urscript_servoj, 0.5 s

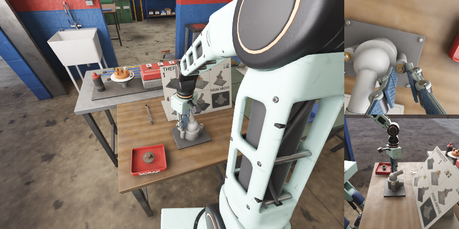R joints -6 14 6 117 -2 50 149, 429 76 958, -1 -1 -100, -69 72 0, 21. Torso joints 321. Base. Camera 1 134 1460, 71 -1 -71, -2 -100 0
servoj([-0.1045, 0.2392, 0.0980, 2.0341, -0.0364, 0.8758, 2.6049])
rq_move(217)
set_torso([0.321])
set_base([0.000, 0.000, 0.0000])

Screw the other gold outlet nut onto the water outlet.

servoj([0.0050, 0.2274, 0.2281, 2.0569, -0.0757, 0.8668, 1.6626])
